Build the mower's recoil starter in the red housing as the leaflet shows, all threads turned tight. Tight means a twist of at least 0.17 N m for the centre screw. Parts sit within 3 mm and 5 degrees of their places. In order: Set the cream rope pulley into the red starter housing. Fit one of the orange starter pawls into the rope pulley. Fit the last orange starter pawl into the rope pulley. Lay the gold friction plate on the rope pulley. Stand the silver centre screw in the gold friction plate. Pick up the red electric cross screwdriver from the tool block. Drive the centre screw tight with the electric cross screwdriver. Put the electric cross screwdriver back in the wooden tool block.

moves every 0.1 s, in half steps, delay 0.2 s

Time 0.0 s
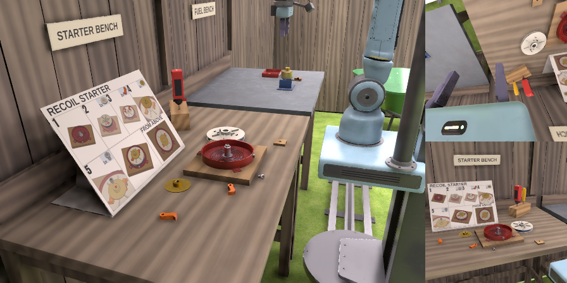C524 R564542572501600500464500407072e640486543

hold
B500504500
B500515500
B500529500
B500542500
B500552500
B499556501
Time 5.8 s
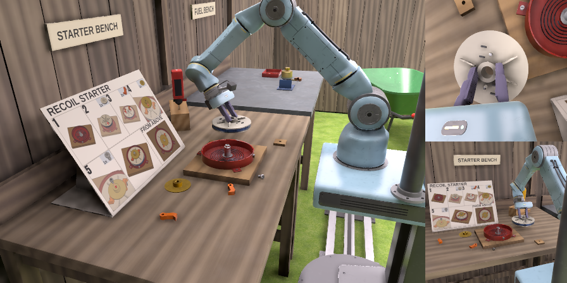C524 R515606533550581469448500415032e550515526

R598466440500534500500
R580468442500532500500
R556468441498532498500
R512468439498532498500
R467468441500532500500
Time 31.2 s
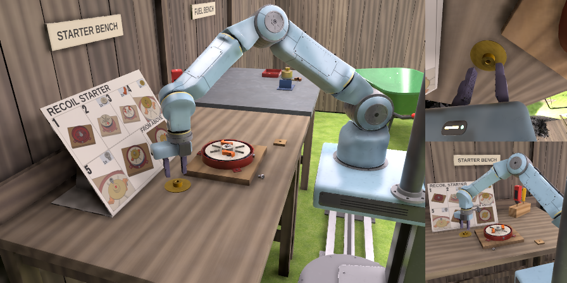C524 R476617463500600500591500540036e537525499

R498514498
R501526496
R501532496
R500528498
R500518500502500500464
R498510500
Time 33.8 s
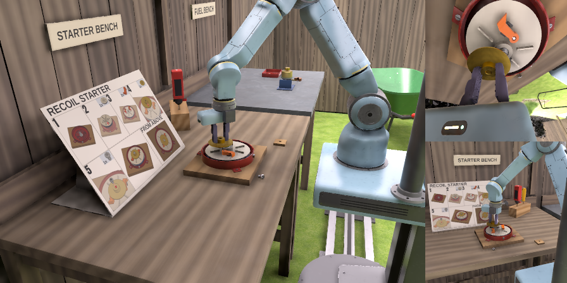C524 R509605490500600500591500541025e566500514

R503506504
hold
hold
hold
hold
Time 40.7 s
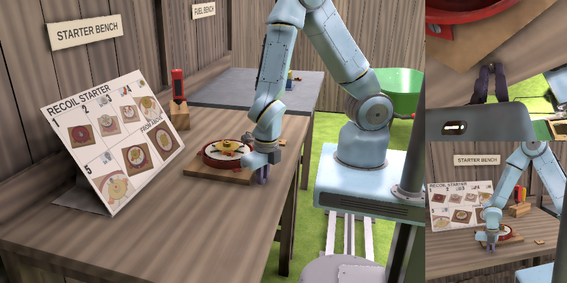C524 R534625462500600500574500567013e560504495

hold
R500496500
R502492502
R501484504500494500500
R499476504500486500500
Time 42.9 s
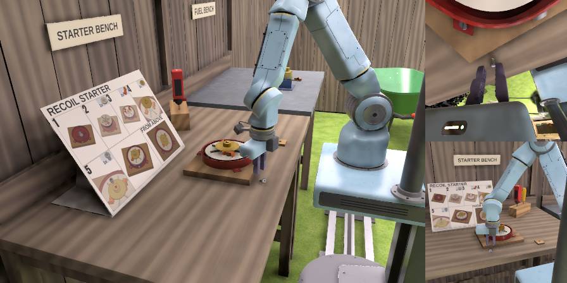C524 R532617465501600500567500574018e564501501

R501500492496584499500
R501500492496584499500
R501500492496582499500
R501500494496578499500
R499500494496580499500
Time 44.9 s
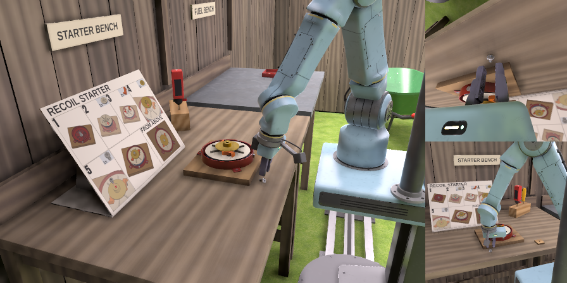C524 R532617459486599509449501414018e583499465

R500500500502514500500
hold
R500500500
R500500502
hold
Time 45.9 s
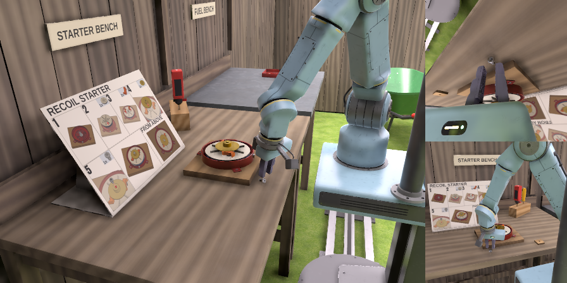C524 R532619458488598513425500434018e585501459

R500524502500502500500
R500520502
R500514500
hold
R500504500500500500482
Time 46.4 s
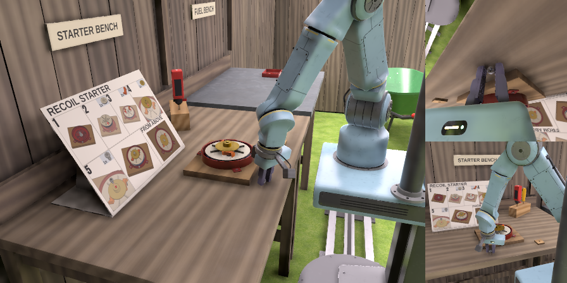C524 R531625459489598513423500436018e580505456

R502504500
R502504500
hold
hold
hold
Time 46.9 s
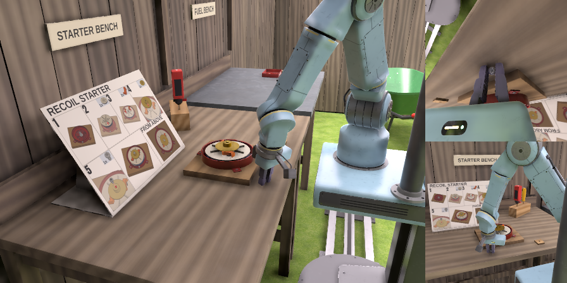C524 R532625459489598514423501436013e580505456

R498498498
R498488498498500500500
R500470502495500495500
R498454504489500491500
R490446513482500484500
R483448524474500479500e484476581
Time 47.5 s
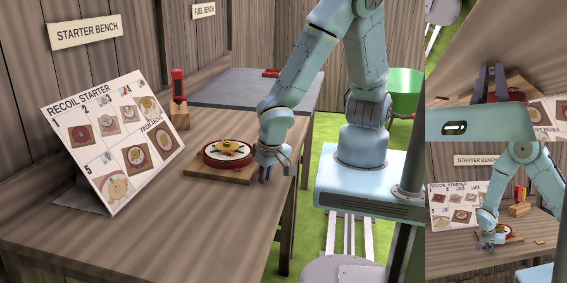C524 R532622459490599512423500436013e581503459

R473458537467500472500e466490574
R466468544462500469500e450504558
R462474548460500467500e440516547
R461476550460500467500e429526550
R459478551460500467500
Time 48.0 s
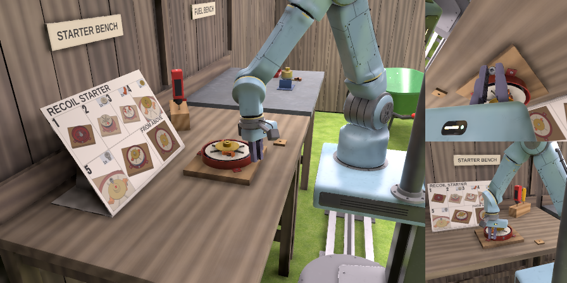C524 R527610467512598486423500436013e575498478

R459478555458500464500
R459478555454500462500
R459478555452500462500
R463486552456500464500
R470494543460500467500
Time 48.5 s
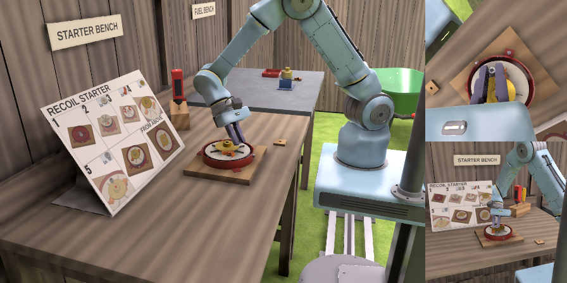C524 R516603481540577451422500437013e554508494

R481502526471500474500
R493508511484500486500
R500506500493498493500
hold
hold
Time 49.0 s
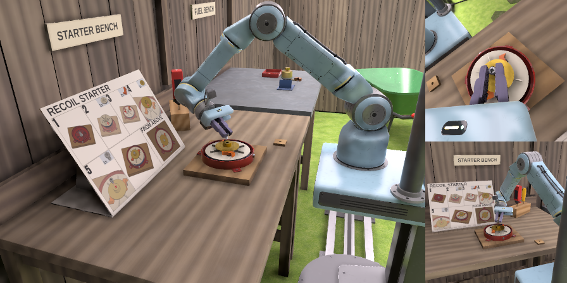C524 R509602490555546431422500437013e540523512

hold
hold
hold
R502502498502500500500
R502506496
R501508496
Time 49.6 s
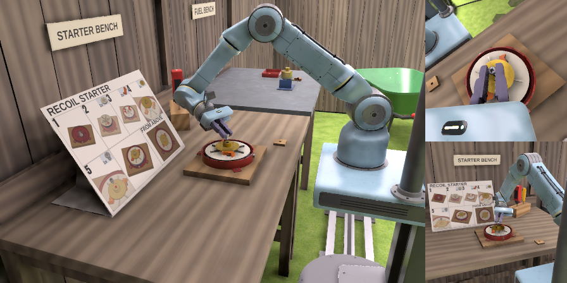C524 R509602490556545431422500437013e539524512

R500510500
R500510500
R500510500
R500510500
R500510500
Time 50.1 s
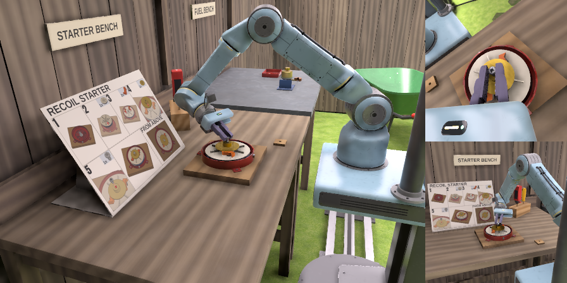C524 R509604490556545431422500437013e538524512

R500510500
R500510500
R500500500
hold
hold
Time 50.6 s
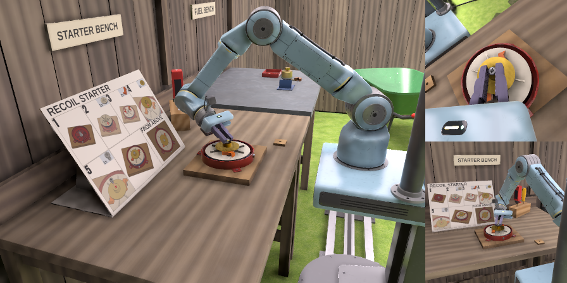C524 R509606490556545431422501437013e537526512

hold
hold
hold
R500500500500500500511
hold
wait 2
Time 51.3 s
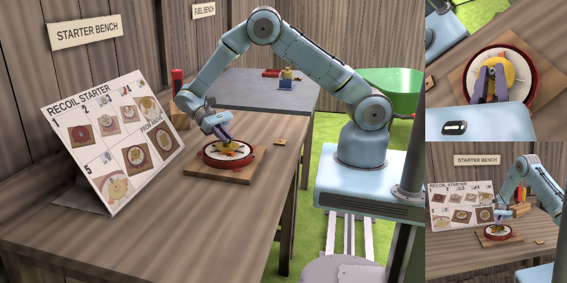C524 R509606490556545431422500437015e537525512

hold
R498500500
R496498498
R498492498
R500484500500498500500
R501468506502492502500
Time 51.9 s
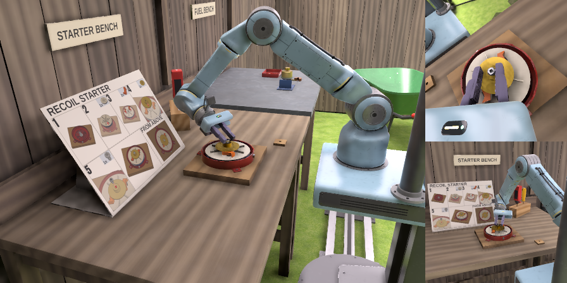C524 R509606489556545431422501437024e537525512

R502452514503484504500
R510440534507470507500
R515438556509454511536e525474513
R518440577510440515500e522476499
R519444589510432517500e524474489
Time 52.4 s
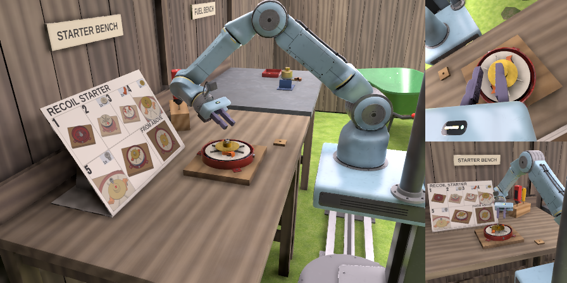C524 R510594495565550443434500425024e541521513

R516446599509426521500e529470498
R509446606505422523500e534466504
R490450610503418523500
R468456607501418524500
R449462604495418524500
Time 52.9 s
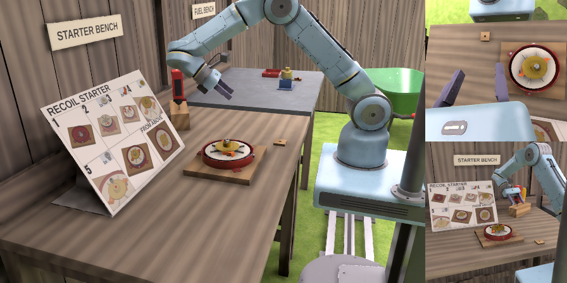C524 R514580518575565489486499401060e549513513

R435466601491418523500
R425470601489418523500
R423470595487418521500
R421468597484418518500
R424468593480418514500
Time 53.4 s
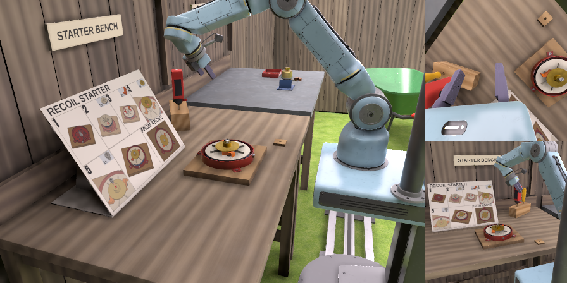C524 R498569548545581537564499423060e554509517

R424472593478418511500
R426474587479420509500
R436484573479428507500
R451496554481438504500
R470506532488458502500
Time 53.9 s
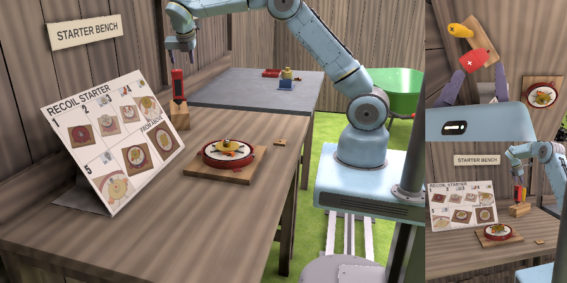C524 R479561572507592539599499486060e555512530

R484512514492476501500
R496508503496488501500
R498504502
hold
hold
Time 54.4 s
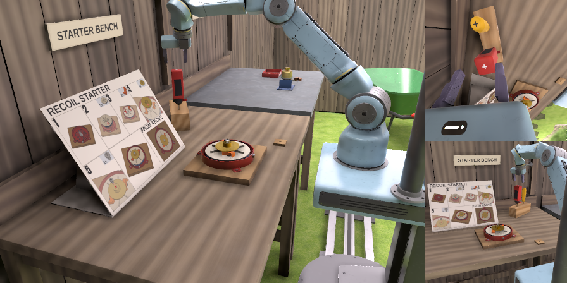C524 R474562578496595530599500514060e554517539

R498506500
R498514500502502500500
R496530499
R496540498502502498500
R498544500
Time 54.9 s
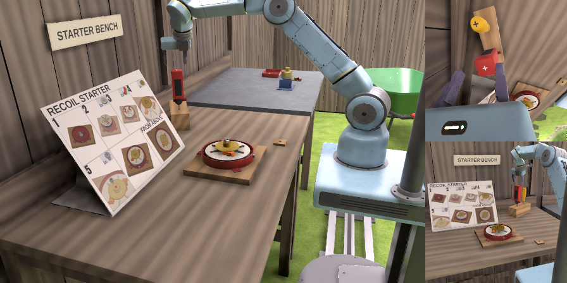C524 R473565578496595531599500513060e554517539

R498546500
R500546500e502508514
R500546500
R500536500
R498522498500500500460
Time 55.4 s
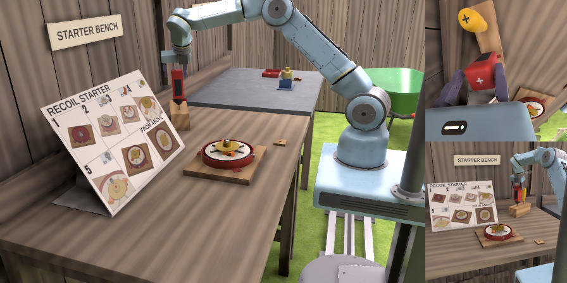C524 R473577578497595532599499513060e553518540

R496510499500500500460
R494502499500500500460
R494500499500500500460
R498500500500500500490
R500500500500500500490
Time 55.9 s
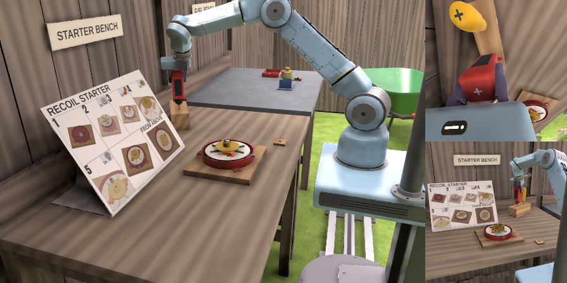C524 R472581578497595532599499513042e552520542

R500500500500500500490
R500500500
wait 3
R500492500
R500482500
R500468500
R500456500
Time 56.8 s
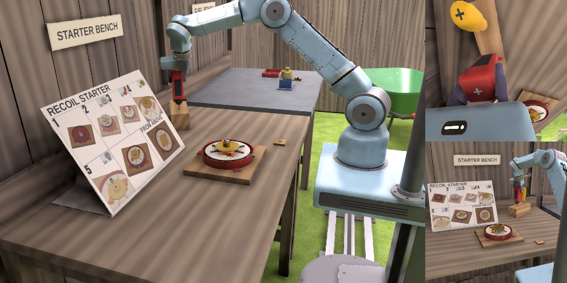C524 R472581578497595532599499513042e552520541

R500440500
R502430498
R502424498
R502426496
R508438485
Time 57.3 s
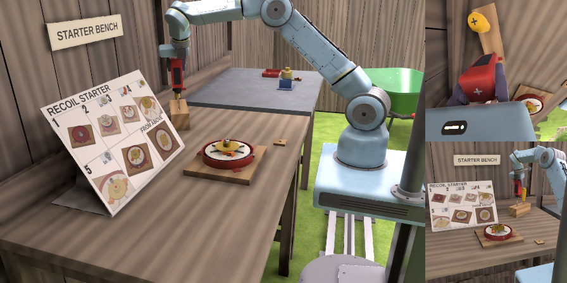C524 R472570578497595532599499513042e552519539

R516452468
R530470441
R543486419
R552498404
R555506396
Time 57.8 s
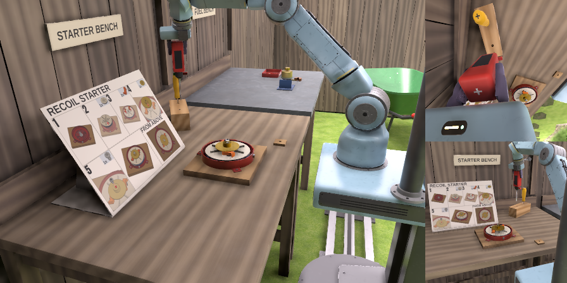C524 R474554573497595532599499513042e556513533

R558510390
R558510390498498500500
R558510394
R555508398
R555508396
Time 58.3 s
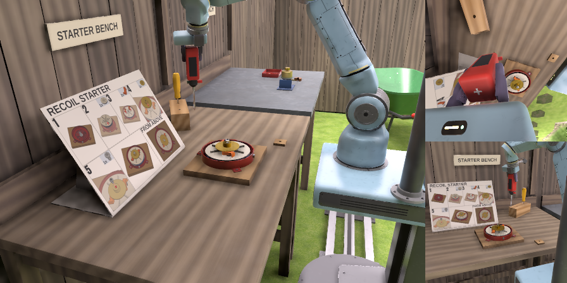C524 R490556543496595532599499513042e573498521

R558510392
R558510392
R556508394
R550506406
R542506421
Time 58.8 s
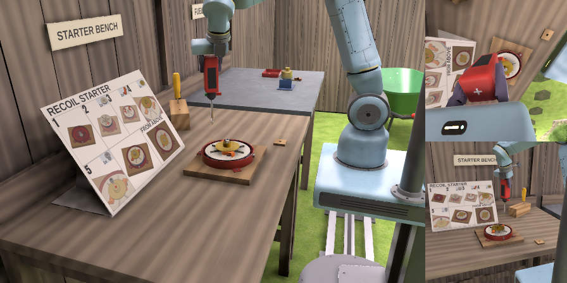C524 R505559514496595532599499514042e586491510

R529506445
R519502464
R510500481
hold
hold
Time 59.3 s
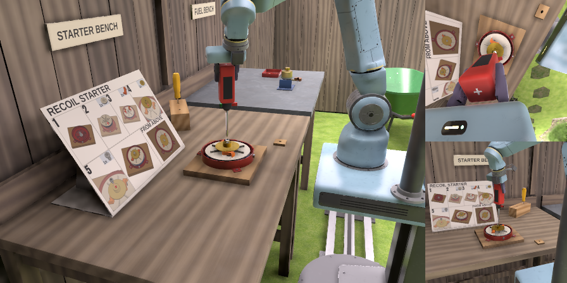C524 R515560496496595532599499514042e591489504

hold
R498498502
R496500503
R496502503
R498502502
hold
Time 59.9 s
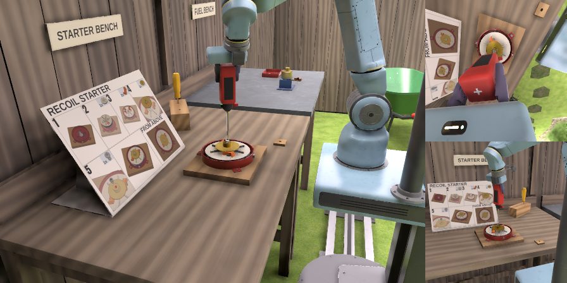C524 R515561495496595532599499514042e591489504

hold
hold
R500500500
R500506500
R500512498
R500512498
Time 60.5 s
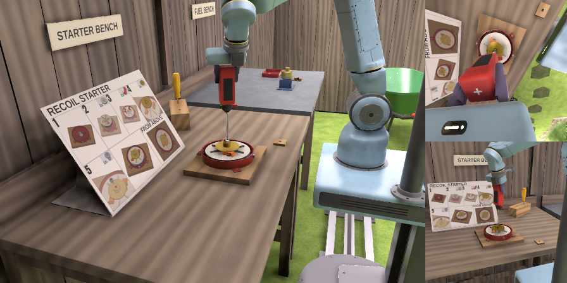C524 R514562495496595532599499514042e591489504

R500512500
R500516500
hold
hold
hold
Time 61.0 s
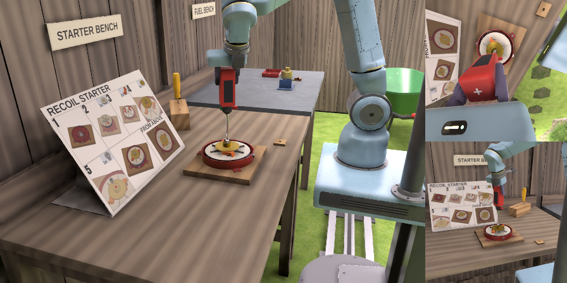C524 R515563495496595532599500514042e590489504

hold
R498516502
hold
hold
hold
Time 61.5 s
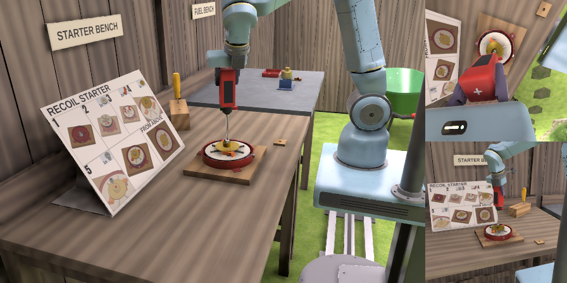C524 R515563495496595532599500514042e590489504

R498516500
hold
hold
hold
R500516502
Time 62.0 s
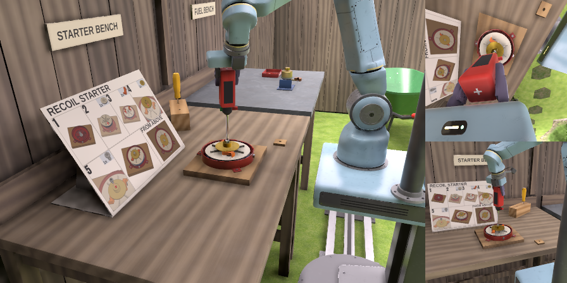C524 R515563495496595532599500514042e590489504

hold
hold
R498516500
hold
hold
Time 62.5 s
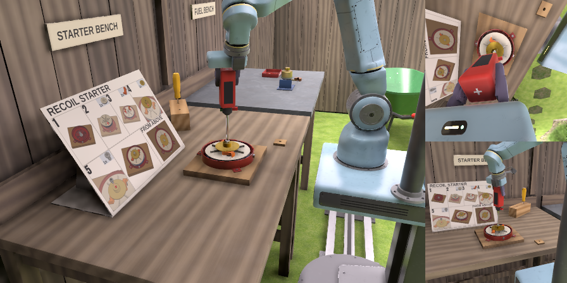C524 R515564495495595532599500514042e590489504

R498516502
hold
hold
hold
R498516500
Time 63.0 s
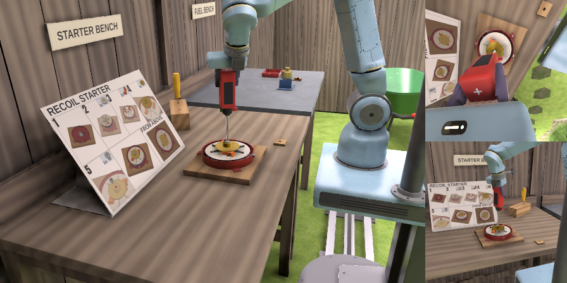C524 R515564495496595532599500514042e590489504

R500516502498502500500
R500516502
hold
hold
R498508502498498500500
R498500502498492500500
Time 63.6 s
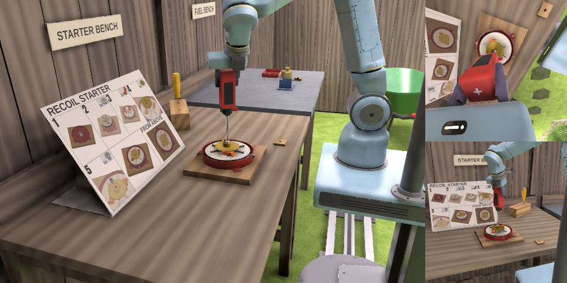C524 R515564495495595532599500516042e590489504

R498494502
R500484500
R500470502
R497460506500500500500
R489458521
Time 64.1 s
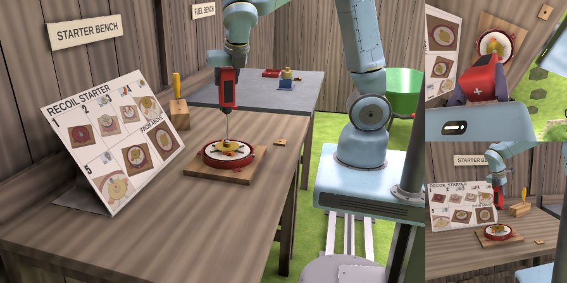C524 R514562495494595531598500519042e591489504

R479462540
R466476564500502500500
R455492581
R448502596500502500500
R447506602500502502500
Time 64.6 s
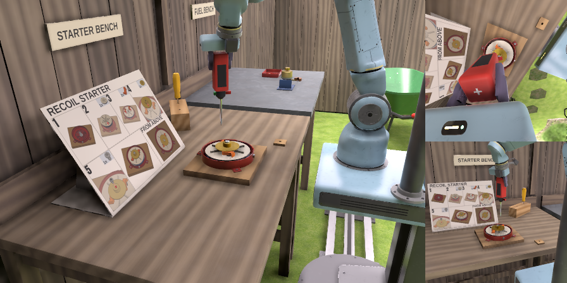C524 R509554506495595531598500518042e591489506

R447508602500502502500
R447508600500502502500
R447508602
R444508606500502500500
R447508602500504500500
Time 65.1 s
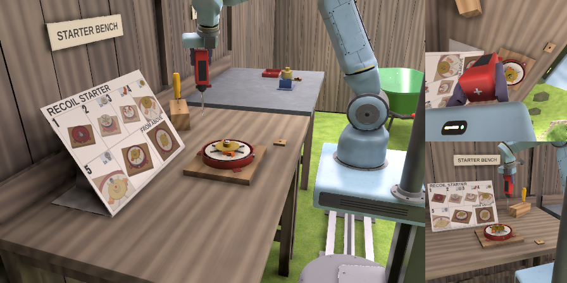C524 R495556534495595531599500516042e579494515

R447508598
R447506602500502502500
R445506604500502502500
R452508593
R460506576502502500500
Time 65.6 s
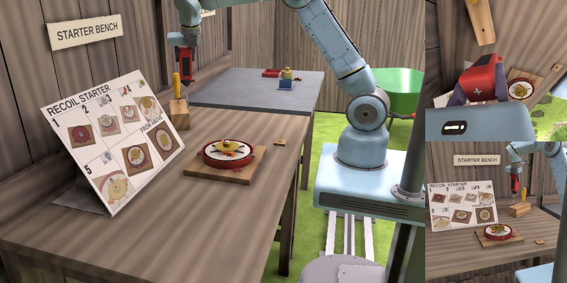C524 R480558562496595530599500514042e564505528

R471502555
R482502534
R492498517500500502500
hold
hold
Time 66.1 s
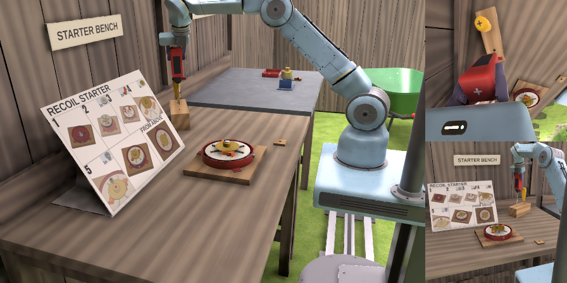C524 R472560578496595531599500513042e552518537

hold
hold
R500502500
R500504500
R502508500
R502512498
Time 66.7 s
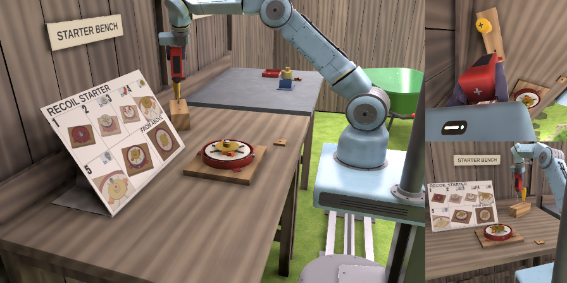C524 R472560578496595531599500513042e551518537

R502516500500502500500
R500520500
R500528500
R500532500
R500540500
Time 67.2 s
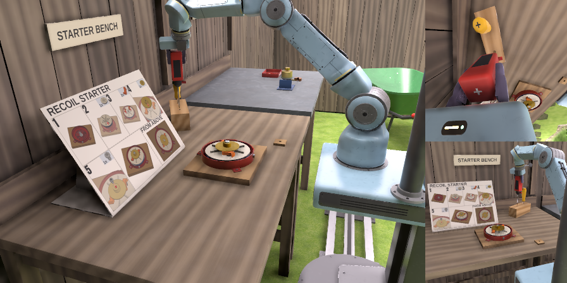C524 R472564579496595531599500512042e552518538

R500546498
R496566499
R494582501
R498546504
R504510501e503500510
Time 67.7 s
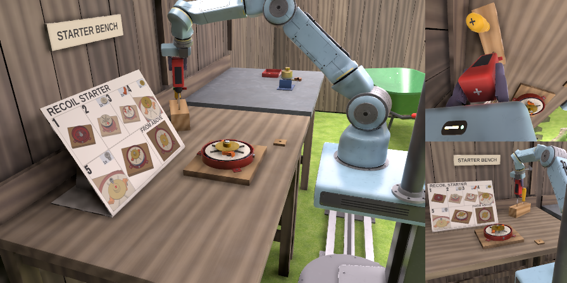C524 R472574578495595531599501512042e552518539

R500506500
hold
hold
hold
R500498500502500500514
